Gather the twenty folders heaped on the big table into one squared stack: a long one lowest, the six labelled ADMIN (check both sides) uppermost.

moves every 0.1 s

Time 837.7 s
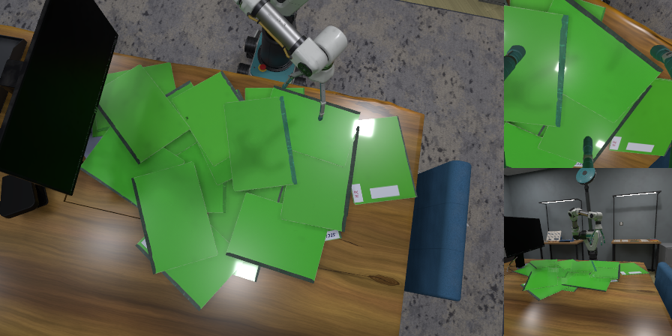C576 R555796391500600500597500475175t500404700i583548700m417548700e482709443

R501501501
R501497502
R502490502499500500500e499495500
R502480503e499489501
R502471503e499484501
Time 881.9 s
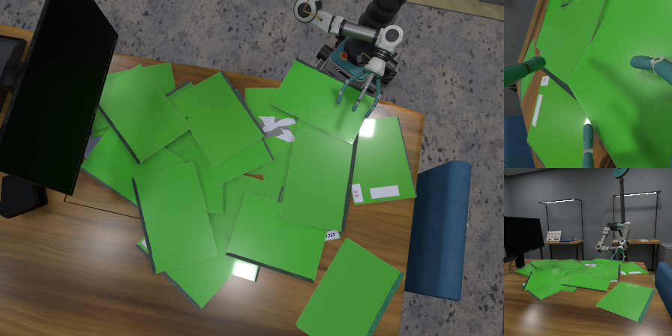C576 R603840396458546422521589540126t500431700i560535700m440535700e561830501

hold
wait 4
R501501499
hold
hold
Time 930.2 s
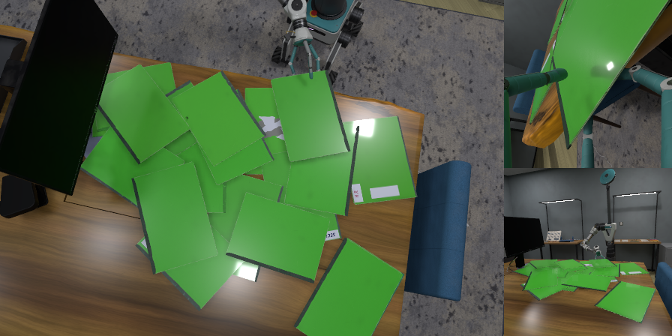C576 R563852435518529406494596529063t500462699i533519699m467519699e500827577

R501493499
hold
R501499500
hold
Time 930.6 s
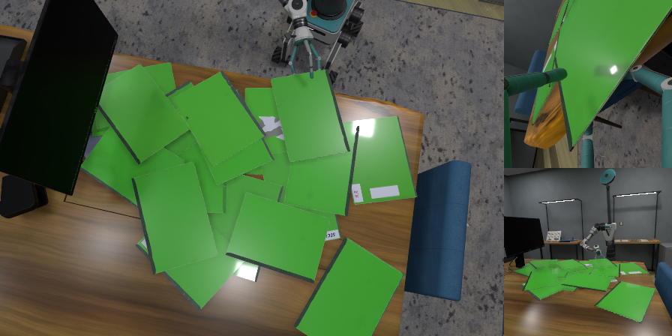C576 R563850434518529406494596529064t500462699i533519699m467519699e499826576

hold
hold
Rt500512500
Rt500511501
Rt500521495
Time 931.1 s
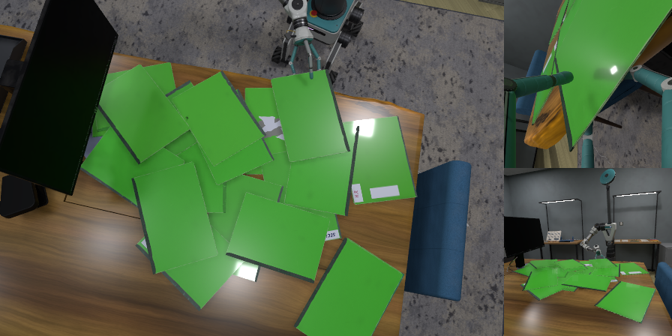C576 R563850434518529406494596529057t500472700i533519699m467519699e499826576

Rt500521494
Rt500521493
Rt500517495
Rt500515495
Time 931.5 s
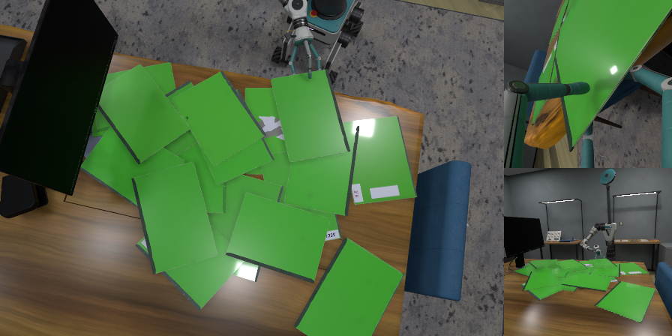C576 R563850434518529406494596529039t500498691i533519699m467519699e499826576

Rt500514496
Rt500513496
Rt500512496
Rt500513496
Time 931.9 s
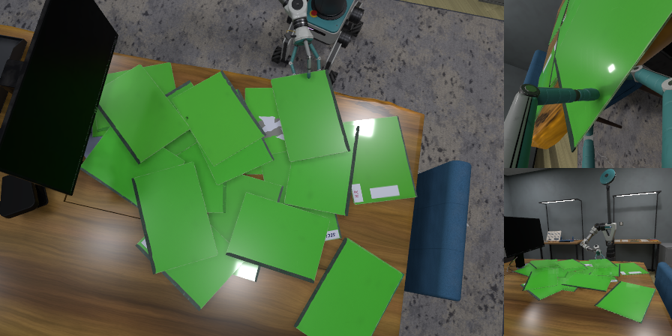C576 R563850434518529406494596529047t500512688i533521700m467521699e499826576

Rt500513495
Rt500514494
Rt500516491
Rt500518488
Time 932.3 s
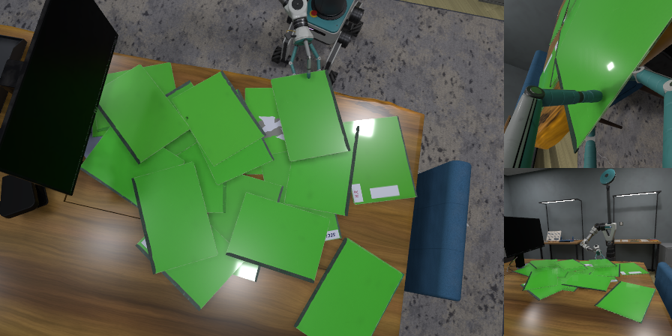C576 R563850434518529406494596528053t500516687i534524700m467525699e499826576

R500496501t500518488
R500487501500500499500
R499473499498499500500
R499460495495499502500t500512494
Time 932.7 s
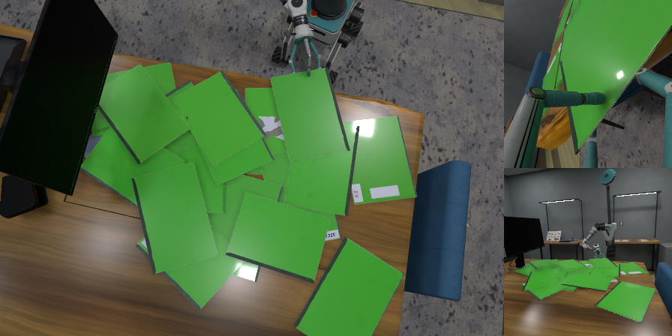C576 R562844434518528406494596527059t500520685i534528700m466527699e497825575

R497453480491498509500t500514492
R494453460489496518500t500515491
R490456445488495527500t500517489i499489500m501492500
R489460439488494531500t500517487
